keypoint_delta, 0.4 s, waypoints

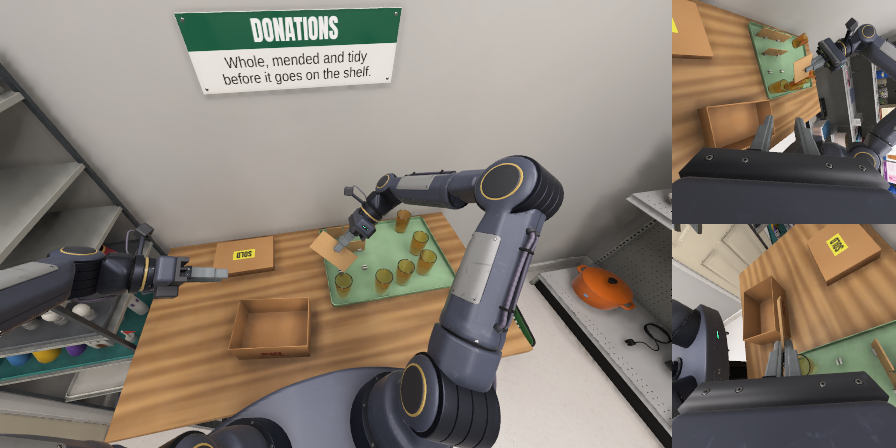R 8 578 440, -65 67 -36, -1 46 89, 2. L -261 481 287, 73 59 33, 67 -71 -21, 30. Base. Head -15 47. Camera 800, 0 74 68, 100 0 0

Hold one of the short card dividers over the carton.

R502509484459445501459446490 L536554521521443495539451510 B500500500
